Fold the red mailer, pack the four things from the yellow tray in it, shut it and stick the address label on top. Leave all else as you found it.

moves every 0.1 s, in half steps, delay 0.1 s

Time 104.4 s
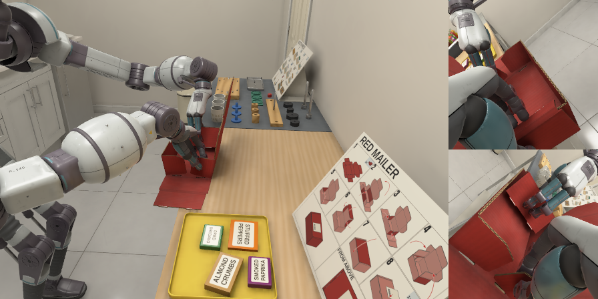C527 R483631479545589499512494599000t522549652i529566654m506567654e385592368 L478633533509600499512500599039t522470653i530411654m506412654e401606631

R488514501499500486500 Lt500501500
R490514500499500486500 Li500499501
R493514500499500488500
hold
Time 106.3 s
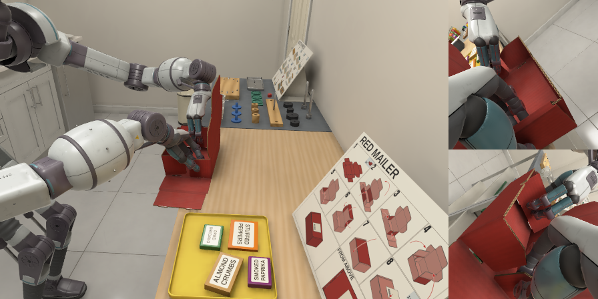C527 R481633479557582499512494599000t522549652i529566654m507567654e380595365 L478636534510600499510500599033t521467653i530413654m505414654e399607632

L504526505
L504532505500500503500
L503528508497498502500
L504520509493498500500t500499500
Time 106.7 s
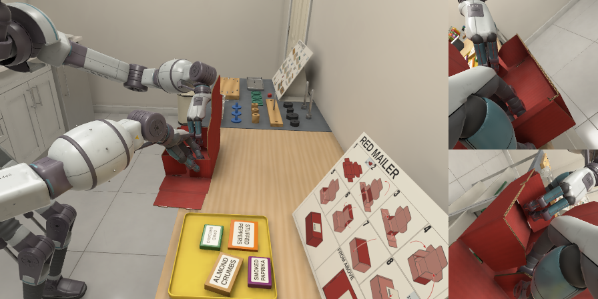C527 R481633479557582499512494599000t521549652i529566654m507567654e380595365 L479638534509600498510501599034t521466653i530412654m505413654e399608632

L504514509490500500500
L504512509491500502500
hold
Li500504500m501504500
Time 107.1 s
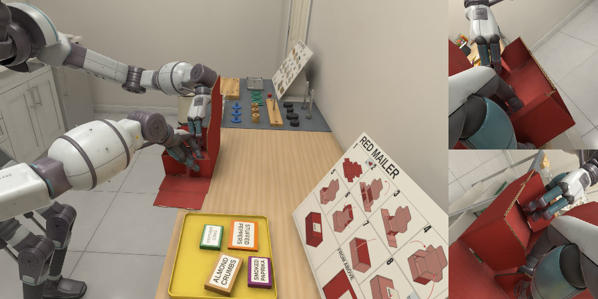C527 R481633479557582499512494599000t521549652i529566654m507567654e380595365 L479639535509599490510509599034t521466653i530411654m505412654e396610633

Lt500498499
Lt500497499i500505499
L501510504t501495499i500505499m500504499
L502510506i500505499
L502510509t501494499i500506499m500505499
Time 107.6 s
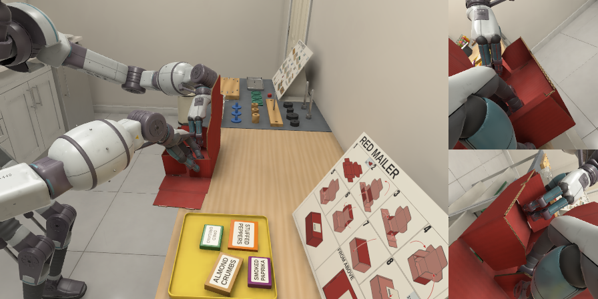C527 R481633479557582499511494599000t521549652i529566654m507567654e380595365 L479639535509599490510509599033t522466653i530413654m506413654e396611633

Rt503521492m500489495 L501510512t501494498
Lt501493498i499507499
Lt501493498i499508498m500506498
Li500509498m500507498
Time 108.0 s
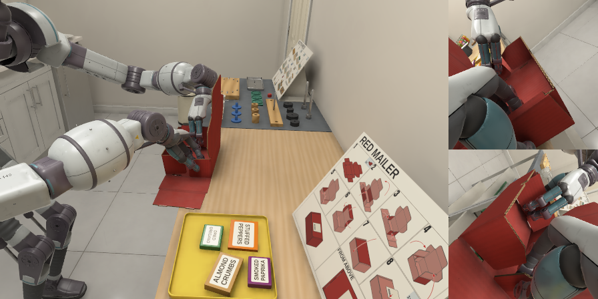C527 R481633479557582499511494599000t521549652i529566653m506567654e380595365 L479640536509599490510509599031t522464652i530412654m506413654e395610633

Lt501492498i500510498
Lt501491498
Lt501490498i500510498m500507499
Li500511498
Lt502489497m500508498
Lt502488497i500512498
Lt502487496i499512497
Lt502486496i499513497m501509498
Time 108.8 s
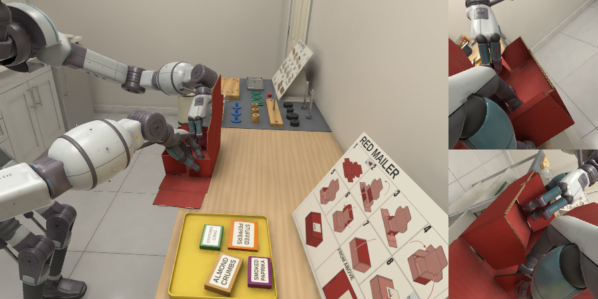C527 R481633479557582499511494599000t521549652i529566653m506567655e380594365 L479640536509599490510509599029t521463652i530414654m505414654e395610633

Lt500493501i500506500m500506501
Li501506501m500507501
Rt504520492i500488495m501488494
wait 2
Lt500492500
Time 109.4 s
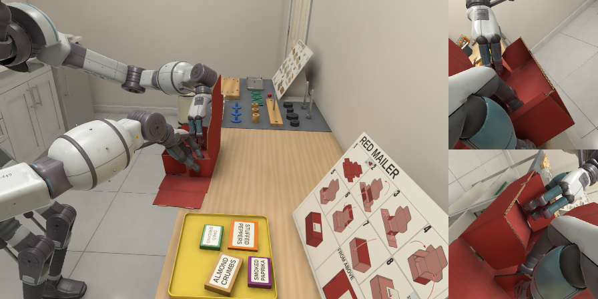C527 R481633479557582499511494599000t521549652i530566653m506567654e380594365 L479639536509599490510509599029t521463654i530413656m505414656e395610633

Li500507500
hold
hold
hold
L502512503t500493499i500506499m500506499
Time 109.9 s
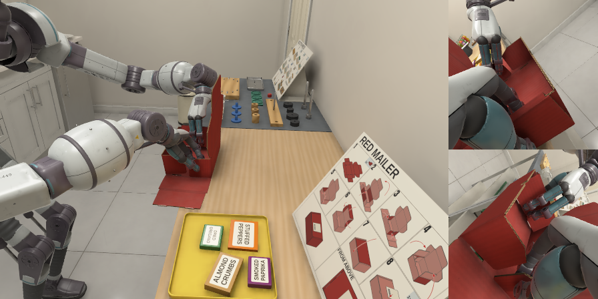C527 R481633479557582499511494599000t522549652i530566653m506567654e380595365 L479639536509599490510509599029t521463656i530413657m505414657e395610633

L502510503t500497500i500502500m500503500
L500508503t500501500i500499500m500500499
L497508502m500499500
L486510501502500499500t500501500
L474508502501500494500t500501500i500500499m501500500
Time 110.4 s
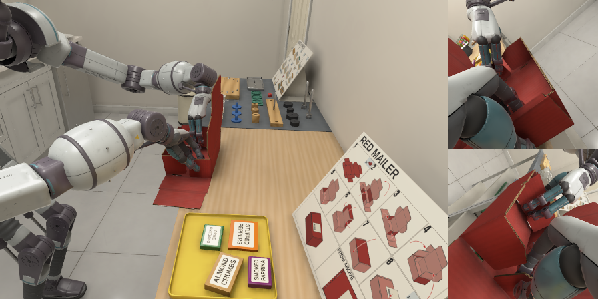C527 R481633479557582499511494599000t522549652i530566653m506567654e380595365 L478639536509599490510509599033t520464656i530410657m505411657e395610634

L467508503500500493500t501502499i500499499m500499499e475498527
L470506503t501505499i500498499m500496499
L481504502500502497500t501509497i500499498m500495497
Lt500505498i500503497
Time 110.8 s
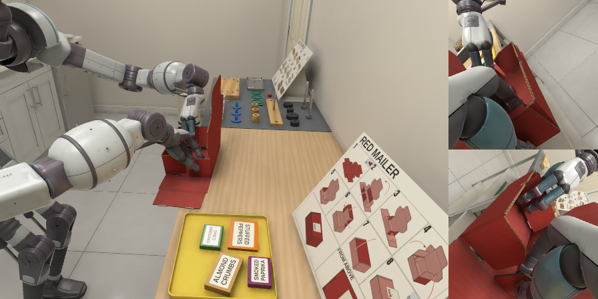C527 R481633479557582499511494599000t522548652i530566653m506567654e380595365 L472640536513599490510509599040t521468655i530408656m505408656e391610638

Lt500501499i499506498m501500499
Lt500498500i499507498m501503500
Lt500497500i499507499m500504500
Rt502510497i500494498m500494497 Li500507499m500504500
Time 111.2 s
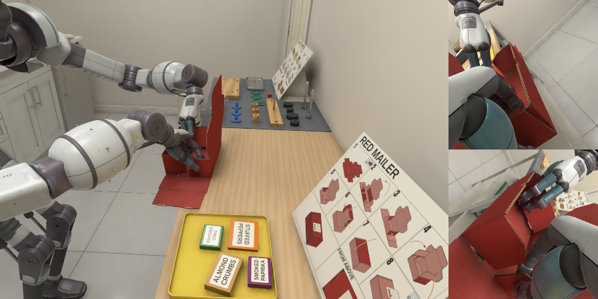C527 R481633479557582499511494599000t522548652i530566653m506567654e380595365 L472640536514599490511508599041t521470654i529411654m506408654e390610639

Rt499500500i500499500m500499500 Li500507500m500504500
Rt500499500i500501500m500501500
Li501505500m500503500
Rt501500500i500501500m500501500 Lm500503500
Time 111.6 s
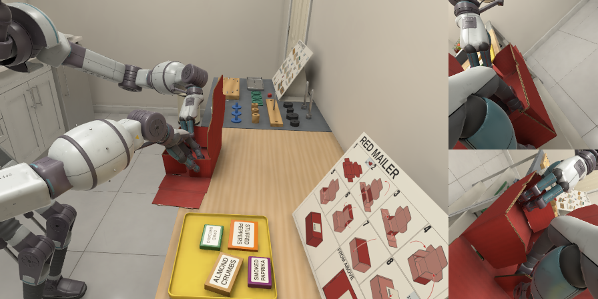C527 R481633479557582499512494599001t521546653i530567654m506568655e380595365 L472640536513599490511508599035t521469653i529415654m506412654e390610639

Rt501500500i500502500m500501500 L500502500t500500499i500499500
Rt501496500i500506500m500505500 Lt500497499i500501500m500500499
Rt500490500i500510501m500510500 Lt501493499i500503500m500500499
Rt500487500i500513501m500513500 Lt501491499i500506499m500501500
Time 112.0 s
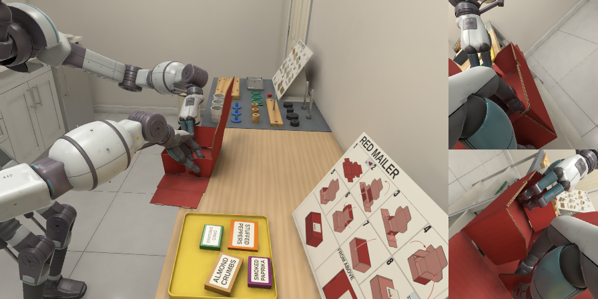C527 R481634479556583498512494599007t522544653i530570654m506571655e380595365 L472640536513599490511508599035t521469653i530415654m506414654e390610639

Ri500510501m500510500 Lt501491499m500502500
Rt500495500i500506500 Lt500494499m500501500
Lt500496499i500504499m500501500
Lt500498499i500503499
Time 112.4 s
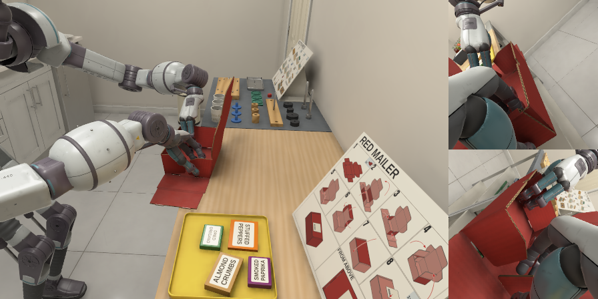C527 R481634479556583498512494599030t521533653i530582655m506583655e380595365 L472640537513599490511508599030t522466653i530416654m506415654e390610639

Ri500501500 Lt500499500i500502500m500500501
R500498500 Lm500499500
R500492500 Lt500499500i500501500
R498476501 Lt500499500
R497452502 Lt501500500
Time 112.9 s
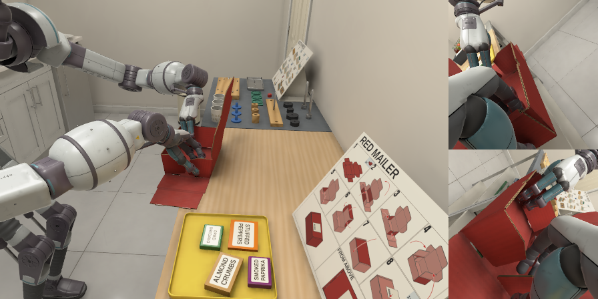C527 R481633479556583498512494599030t521533653i530583655m506583655e380594365 L472640536513599490511508599032t521467653i530416655m506414654e390610639

R500440520503502508500
R508446550505502519500 Lt499500500
R519458584508502530500e586486565
R527466611510504540500 Lt500499500i500501500
